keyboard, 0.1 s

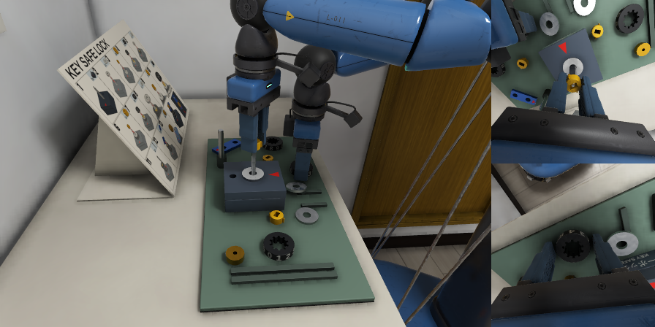R 128 401 596, 0 100 1, -17 1 -99, 60. L 18 290 509, 1 100 -1, -51 0 -86, 23. Base. Camera 426, 1 55 83, 100 -1 0

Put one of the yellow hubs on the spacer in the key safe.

L> f11 x13
